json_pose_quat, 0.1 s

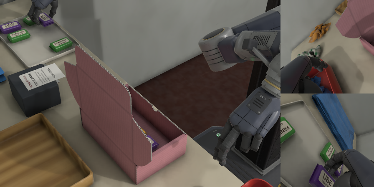R 464 -627 48, 3 -34 -94, 100 3 1, 38, tips 15 21 124, 23 73 125, 6 73 125, -10 41 58, -21 40 53. L 460 279 183, 0 0 -100, -100 0 0, 96, tips 15 12 123, 23 -106 124, 6 -106 125, -10 -40 66, -22 -39 60. Base. Camera 979 612 846, -45 -59 -67, -79 61 0
{"right": {"position": [0.464, -0.627, 0.048], "rotation": [0.131, 0.685, 0.707, -0.117], "gripper": 0.038, "thumb": [0.015, 0.021, 0.124], "index": [0.023, 0.073, 0.125], "middle": [0.006, 0.073, 0.125], "ring": [-0.010, 0.041, 0.058], "little": [-0.021, 0.040, 0.053]}, "left": {"position": [0.460, 0.279, 0.183], "rotation": [0.000, 0.707, -0.707, -0.002], "gripper": 0.096, "thumb": [0.015, 0.012, 0.123], "index": [0.023, -0.106, 0.124], "middle": [0.006, -0.106, 0.125], "ring": [-0.010, -0.040, 0.066], "little": [-0.022, -0.039, 0.060]}, "base": [0.000, 0.000, 0.000]}

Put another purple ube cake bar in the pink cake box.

{"right": {"position": [0.467, -0.593, 0.085], "rotation": [0.135, 0.655, 0.735, -0.111], "gripper": 0.023, "thumb": [0.015, 0.031, 0.123], "index": [0.023, 0.069, 0.124], "middle": [0.006, 0.068, 0.124], "little": [-0.021, 0.040, 0.052]}, "left": {"little": [-0.021, -0.039, 0.061]}}
